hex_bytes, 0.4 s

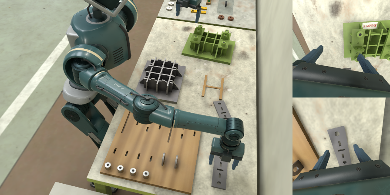R 293 987 623, 0 100 0, 97 0 -25, 76. L 227 856 1466, 0 100 1, 81 1 -58, 110. Base. Camera 1875, 0 71 70, 100 0 0

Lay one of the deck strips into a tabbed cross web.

7AC7EF8C480380D800500800800800800800800000800800800
